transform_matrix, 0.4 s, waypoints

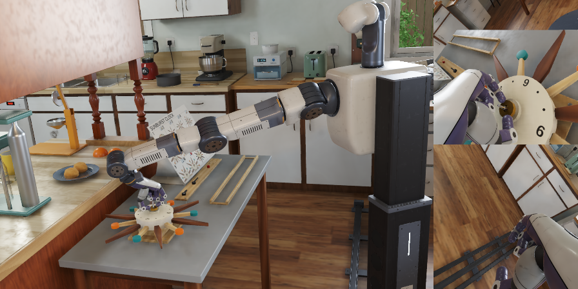R 501 -270 1017, 0 0 -100, 100 0 0, 27, tips 16 18 107, 16 76 107, 6 44 74, -10 41 66, -22 39 60. L 221 756 888, -1 0 -100, -41 91 1, 12, tips 16 -28 106, 18 -65 108, 6 -45 63, -10 -42 56, -22 -42 51. Base. Camera -1326 917 1593, 92 -24 -30, -28 -96 -8
right matrix: 0.001 1.000 -0.001 0.501 1.000 -0.001 0.003 -0.270 0.003 -0.001 -1.000 1.017; gripper: 0.027; thumb: 0.016 0.018 0.107; index: 0.016 0.076 0.107; middle: 0.006 0.044 0.074; ring: -0.010 0.041 0.066; little: -0.022 0.039 0.060
left matrix: -0.914 -0.406 -0.009 0.221 -0.406 0.914 0.003 0.756 0.007 0.007 -1.000 0.888; gripper: 0.012; thumb: 0.016 -0.028 0.106; index: 0.018 -0.065 0.108; middle: 0.006 -0.045 0.063; ring: -0.010 -0.042 0.056; little: -0.022 -0.042 0.051
base: 0.000 0.000 0.000

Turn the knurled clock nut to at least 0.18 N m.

right matrix: 0.001 1.000 0.000 0.500 1.000 -0.001 0.003 -0.270 0.003 0.000 -1.000 1.017; index: 0.016 0.076 0.108; ring: -0.010 0.041 0.065; little: -0.021 0.039 0.060
left matrix: -0.782 -0.624 0.001 0.222 -0.624 0.782 -0.004 0.757 0.002 -0.004 -1.000 0.887; gripper: 0.016; thumb: 0.016 -0.024 0.107; index: 0.017 -0.069 0.109; ring: -0.011 -0.043 0.056
base: 0.000 0.000 0.001
